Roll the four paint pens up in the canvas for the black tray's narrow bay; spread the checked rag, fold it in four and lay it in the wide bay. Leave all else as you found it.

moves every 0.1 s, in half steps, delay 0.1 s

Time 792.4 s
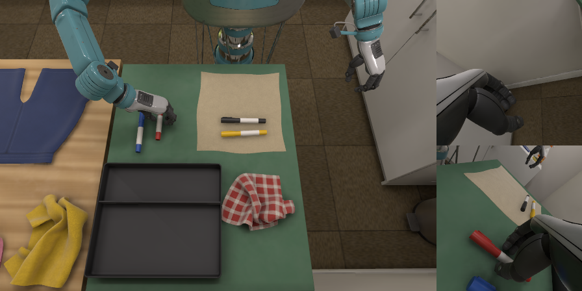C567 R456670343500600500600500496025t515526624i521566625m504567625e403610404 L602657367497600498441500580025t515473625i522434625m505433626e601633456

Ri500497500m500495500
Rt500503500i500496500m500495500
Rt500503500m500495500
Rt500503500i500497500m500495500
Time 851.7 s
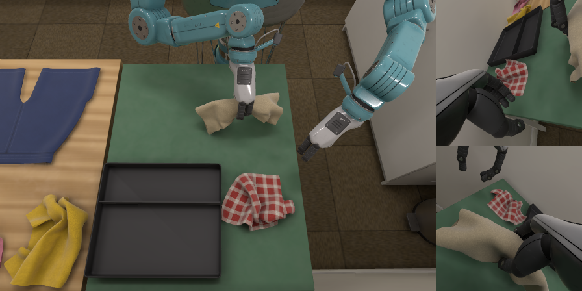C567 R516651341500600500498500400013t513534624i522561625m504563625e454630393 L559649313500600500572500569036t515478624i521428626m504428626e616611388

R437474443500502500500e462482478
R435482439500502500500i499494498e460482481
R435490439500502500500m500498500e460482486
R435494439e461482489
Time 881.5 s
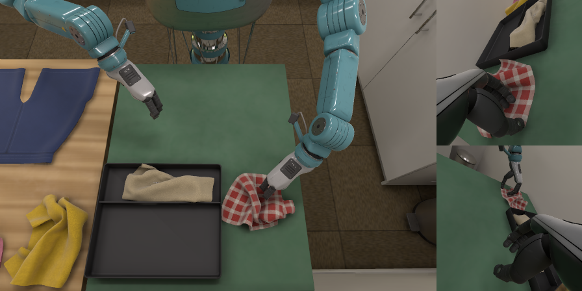C567 R453648341500600500569500428036t515522624i521572626m504573625e378611399 L537670293499600499572502569027t515474624i521432625m504431625e572609377

L496500495t502483494i500511496m500507498
L496500495i500507498m500506499
L496500495t501490497i500508498
L496500495i500509497m500504500
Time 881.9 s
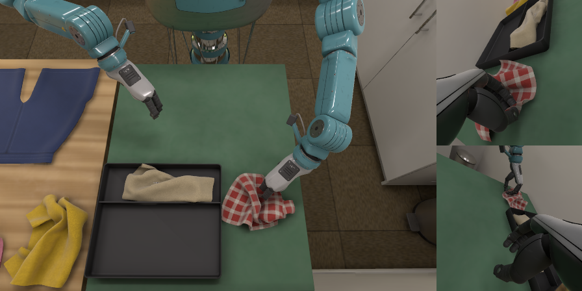C567 R453648341500600500569500428036t515522624i521572626m504573625e378611399 L536670292498600499572502569001t517457620i521442622m504440622e570608376

L497500496t501488496i500511497m500504500
Lt501488495i499512496m500505499
Lm500504499
Lt501487495i499513496m500504500
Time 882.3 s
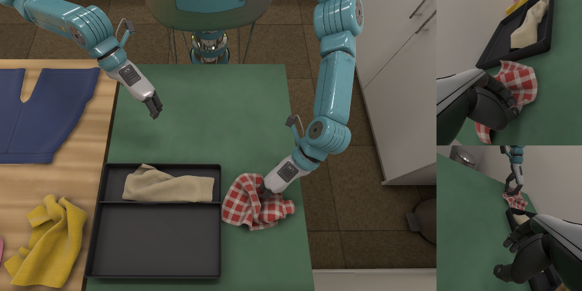C567 R453648341500600500569500428036t515522624i521572626m504573625e378611399 L536670292498600499572502569000t517457621i520443624m504445622e569608375

L500498500t501486494i500513495m500504499
Lt501485494i500514495
Lt501483493i499515494m500505498
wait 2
Li500516494
hold
Lt502482492m501505498
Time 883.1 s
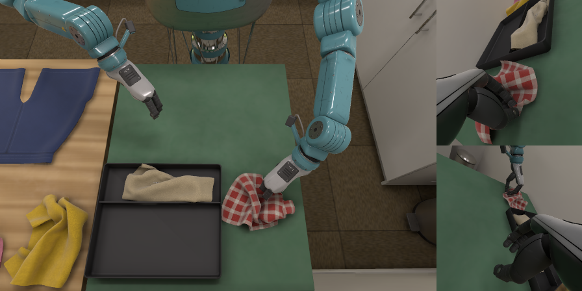C567 R453648341500600500569500428036t515522624i521572626m504573625e378611399 L536670292498600499572502569000t516457622i520443625m504446623e569608375

hold
L501498503t501482492
L499490515t501484493i499515494m500505498
L498482535t500485494i499514495
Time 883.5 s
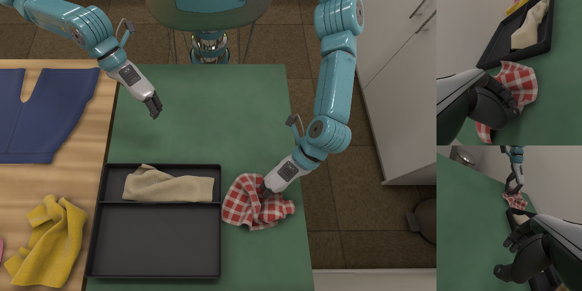C567 R453648341500600500569500428036t515522624i521572626m504573625e378611399 L535669293498600498572502569000t517458622i521444625m505446623e571609377

L497480562m500504498
L496484581501500498500
L495492592t500485494
L494498594
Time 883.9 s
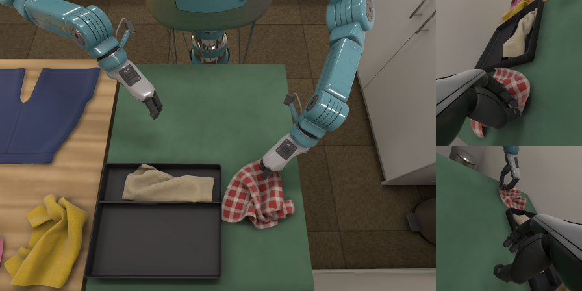C567 R453648341500600500569500428036t515522624i521572626m504573625e378611399 L535665306499600498572502569000t517458622i522444625m505447624e581614386

L495500592
L495502592m500504498
L493502591i498513495
L493502591503500499500
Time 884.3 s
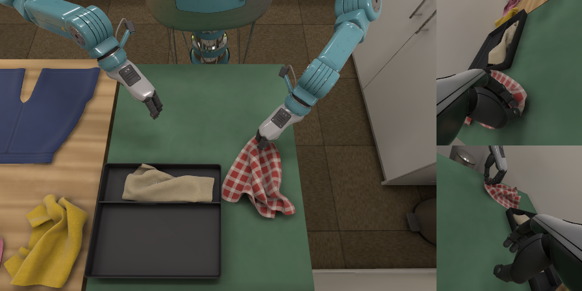C567 R453648341500600500569500428036t515522624i521572626m504573625e378611399 L534665326499600498572502569000t517458623i522444625m504447624e591619400

L495500592
L495500592
L495500592m500504499
L494502589503502499500
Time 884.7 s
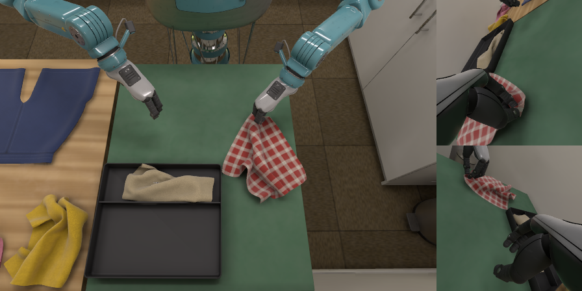C567 R453648341500600500569500428036t515522624i521572626m504573625e378611399 L532665346500600499572501570000t516458623i520444626m504447624e598621414

L496502572
L497500550t501485494m500504498
L498500526
L500500509502500501500
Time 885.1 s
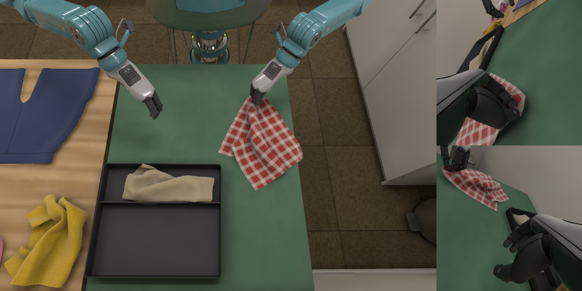C567 R453648341500600500569500428036t515522624i521572626m504573625e378611399 L531665360500600499572500569000t516458623i520444626m504447624e603620424

hold
hold
R513504496500488500500t500499500i500501500m500501500
R531506489500474500500
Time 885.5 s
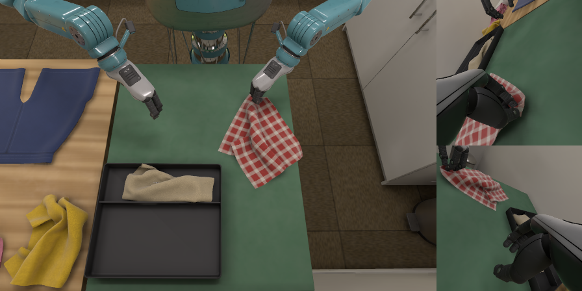C567 R454648341500600500572500430036t515521624i521572626m504573625e378611398 L531665361500600500572500569000t516458623i520444626m504447624e603620425

R549510483497460501500
R562514480497450501500
R567514479497444501500
R570512478496442500500
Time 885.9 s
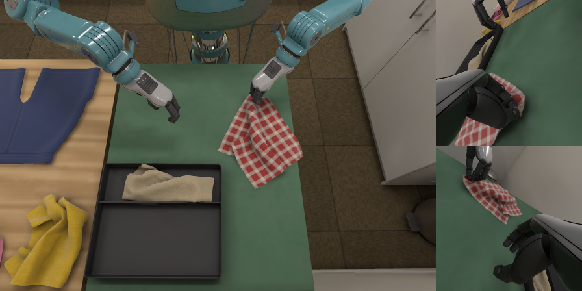C567 R465651337499600498589500455037t515521624i521573626m504574625e384613391 L531665361500600500572500569000t516458623i520444626m504447624e603620425

R570514478496442500500
R568514477496442500500
R568514477496442498500
R568514477496444498500
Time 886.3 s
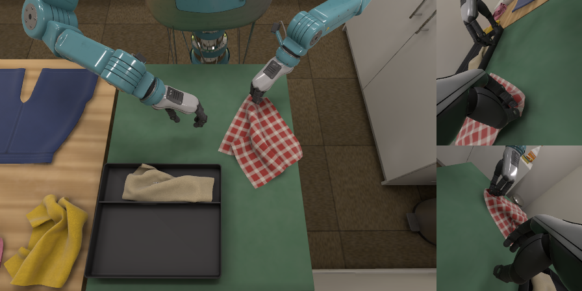C567 R480654332501600496600499497037t515521624i521573626m504574625e398614378 L531665361500600500572500569000t516458623i520444626m504447624e603620425

R568514477496444498500
R568514477496442498500
R566518478496442498500
R563522479495444497500
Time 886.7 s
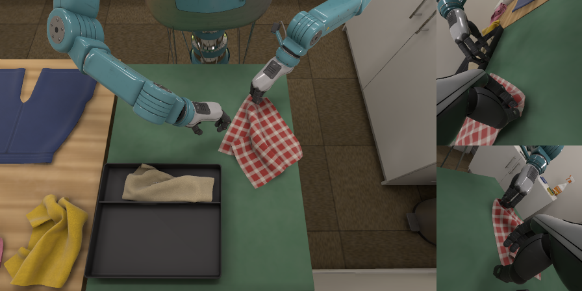C567 R497657327505600495590498544037t515521624i521573626m504574625e423610364 L531665361500600500572500569000t516458623i520444626m504447624e603620425

R553530480496448498500
R542538484496452498500
R528540490496466498500
R511538497497484501500
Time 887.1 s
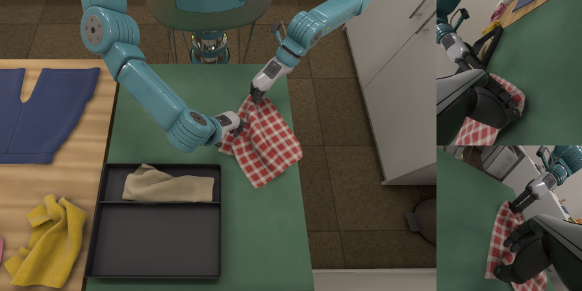C567 R506664324509600495571497570037t515521624i521573626m504574625e441605360 L531665361500600500572500569000t516458623i520444626m504447624e603620425

R499532497
R496524498
R500516500e504496497
hold
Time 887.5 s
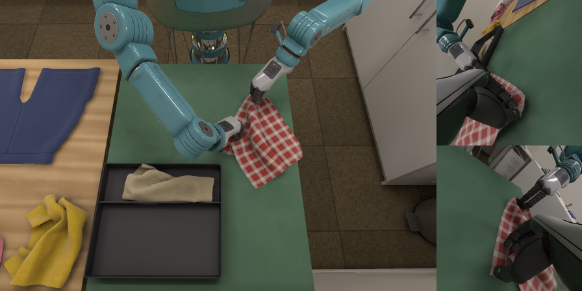C567 R507670324508600495568498573038t515520624i521573626m504574625e449603360 L531665361500600500572500569000t516458623i520444626m504447624e603620425

hold
hold
R492504503
R488502505
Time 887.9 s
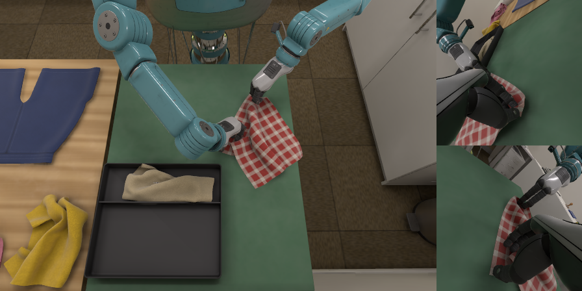C567 R507670324508600495568498573038t515520624i521573626m504574625e449602359 L531665361500600500572500569000t516458623i520444626m504447624e603620425

R482502509
R478502511t501502500i500497500m500497500
R485502512t501505500m500498500
R492502511t502515497i499490498m500495499
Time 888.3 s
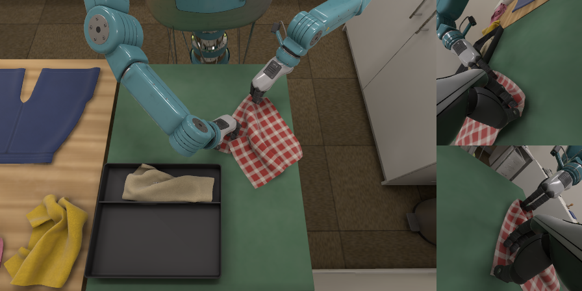C567 R504670326508600494569498573035t514522624i521572626m504572625e443605360 L531665361500600500572500569000t516458623i520444626m504447624e603620425

R497502510t503524494i499484496m500492498
R503502508t503524492i499483495m500491497
R504500505t501517494i500488496m500492498
R506498505t500509497i500493498m500494499
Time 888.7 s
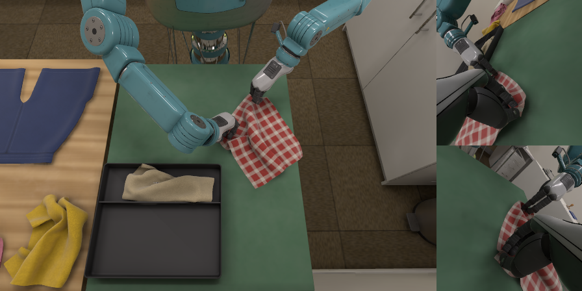C567 R503670327508600495569498573003t517543619i520557622m504564623e440607361 L531665361500600500572500569000t516458623i520444626m504447624e603620425

R506500505i500493498
R504500505t501510497i500491498m500496500
R503500504t501510496i500490497m500496500
Rt501511496i500489497
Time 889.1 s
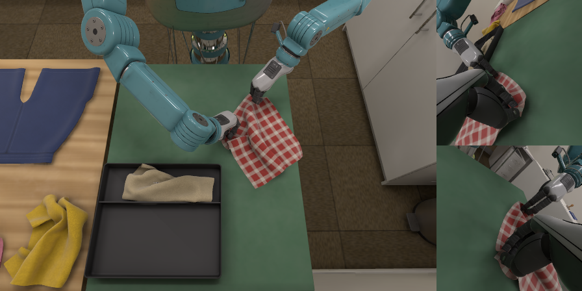C567 R505670328508600495568498573000t517544620i521558623m504558622e440607361 L531665361500600500572500569000t516458623i520444626m504447624e603620425

Rt501512495i499488496m501496499
Ri499488496
Rt501513495i499487496m500497500
Rt501514495i499486495m500498500
hold
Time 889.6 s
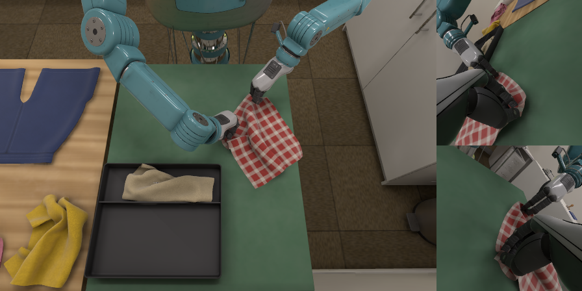C567 R505670329508600495569498573000t517544621i522556624m504554622e440607361 L531665361500600500572500569000t516458623i520444626m504447624e603620425

R500500500t501516493i498485494m500497499
Rm500496499
hold
Ri500484494
Rt503516493
R500496500500502500500 L500498500
R495478502500508500500t502515494 L503484495
R487460502502516501500t502514494i500485494 L504466488500498500500
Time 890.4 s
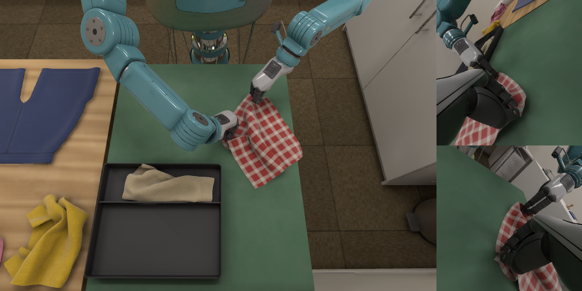C567 R505669329508600495569498572000t516544622i520556625m504553623e440607361 L531665361500600500572500569000t516458623i520444626m504447624e603620425

R485450503503520499500i500486494m500497499 L505458487500496500500
R487448504503522499500t501513494 L505458487
R488448505502522501500t501513495i498487495 L504458484500498500500
R487450507504520502500 L504458484500498500500
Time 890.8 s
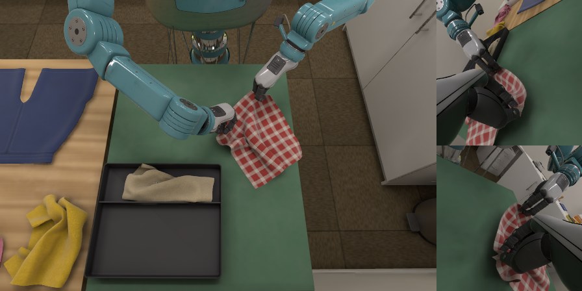C567 R502660329507600495578498562000t516544622i523555625m504553623e430608361 L532657358500600500571500570000t516458623i520444626m504447624e604618421

R487450504504520502500 L504458484500498500500
R487452504502520501500 L501458485500498500500
R487452504503520499500 L500456482500496500500
R487452504503520499500 L500456482
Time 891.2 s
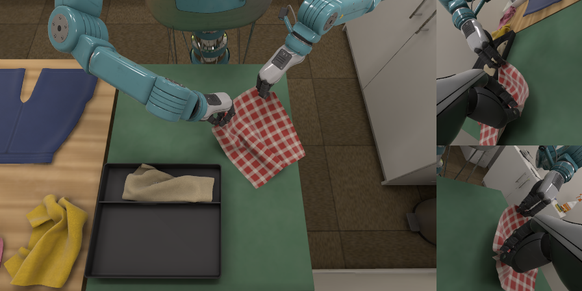C567 R499649331505600495587498549000t516545622i522555625m504553624e422607361 L533648355500600500570500571000t516458623i520444626m504447624e604616417

R486452502502520501500e470484498 L499456481500498500500
R486454502502520501500e471482496 L498456478500498500500
R486456502504520502500 L496456478500498500500
R484454501504522502500 L495454475500498500500
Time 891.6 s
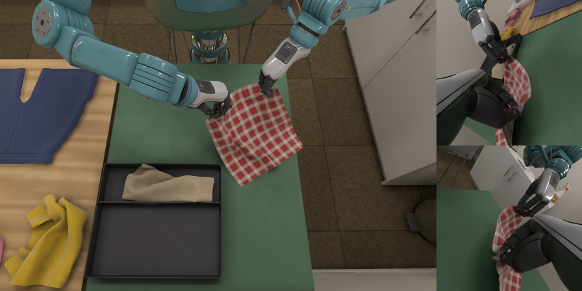C567 R496638331504600496593498535000t516545622i522555625m504553624e415604361 L533638351500600500568500573000t516458623i520444626m504447624e603614410

R477438497502528501500 L491440466500496500500
R467424494504534502500 L484424453500494500500
R461420489504536500500 L475418444
R461422484504536500500 L470420441500496500500
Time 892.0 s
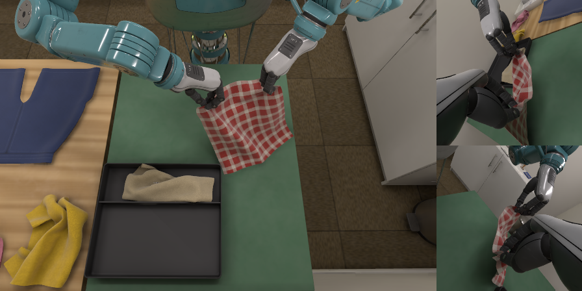C567 R489623330502600497599498512000t516545622i522555625m504553624e406598360 L530623341500600500566500575000t516458623i520444626m504447624e597609393

R460424481504534502500 L466424440500496500500
R461428480504532502500 L466428440498496499500
R468442483504526502500 L469442450498496499500
R479458489502518501500 L477458466
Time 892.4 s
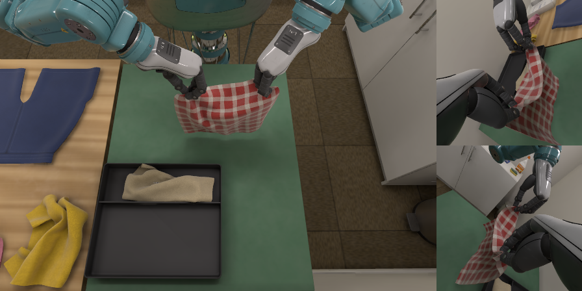C567 R481607326501600499599499487000t516545622i522555625m504553623e401590359 L523607329500600500564500577000t516458623i520444626m504447624e586600378

R489478494502510501500 L489478483
L497492494
hold
hold
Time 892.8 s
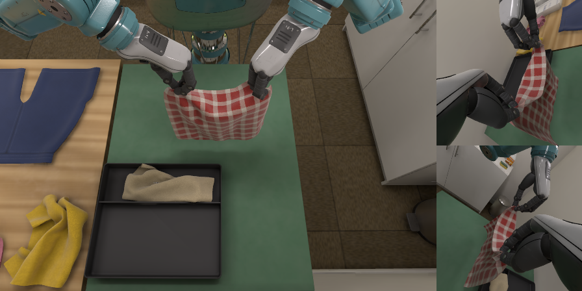C567 R479603325500600500598500480000t516545622i522555625m504553623e401589359 L521603325500600500563500577000t516458623i520444626m504447624e584598375

hold
hold
hold
hold
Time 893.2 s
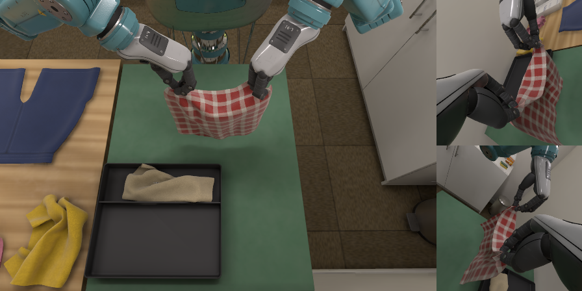C567 R479603325500600500598500480000t516545622i522555625m504553623e401589359 L521603325500600500563500577000t516458623i520444626m504447624e584598375

hold
hold
hold
hold
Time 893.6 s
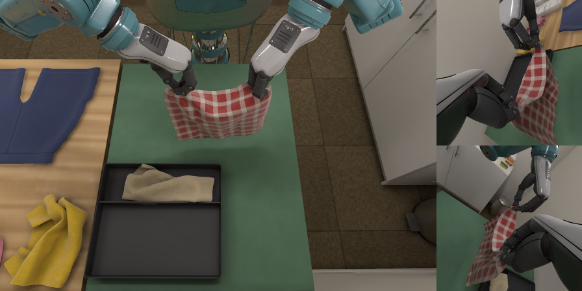C567 R479603325500600500598500480000t516545622i522555625m504553623e401589359 L521603325500600500563500577000t516458623i520444626m504447624e584598375

hold
hold
hold
hold
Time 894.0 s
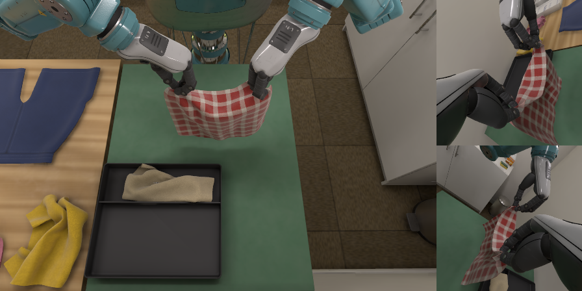C567 R479603325500600500598500480000t516545622i522555625m504553623e401589359 L521603325500600500563500577000t516458623i520444626m504447624e584598375

hold
hold
hold
hold
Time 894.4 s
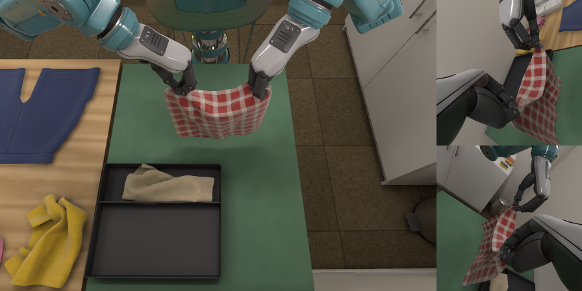C567 R479603325500600500598500480000t516545622i522555625m504553623e401589359 L521603325500600500563500577000t516458623i520444626m504447624e584598375

hold
hold
hold
hold
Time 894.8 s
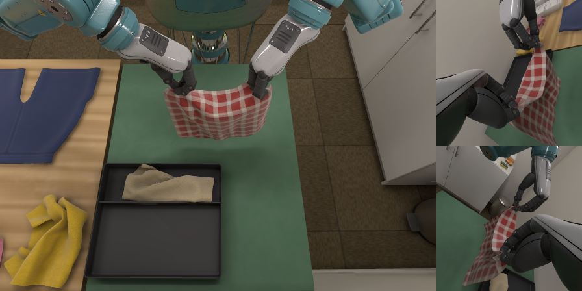C567 R479603325500600500598500480000t516545622i522555625m504553623e401589359 L521603325500600500563500577000t516458623i520444626m504447624e584598375

hold
hold
hold
hold
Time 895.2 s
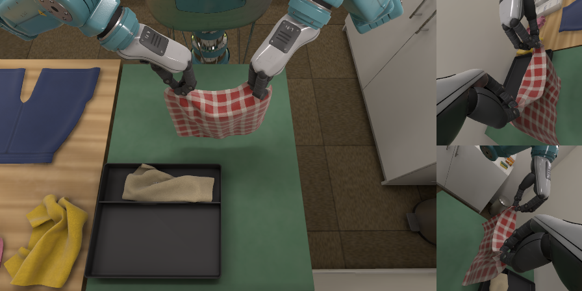C567 R479603325500600500598500480000t516545622i522555625m504553623e401589359 L521603325500600500563500577000t516458623i520444626m504447624e584598375

hold
hold
hold
hold
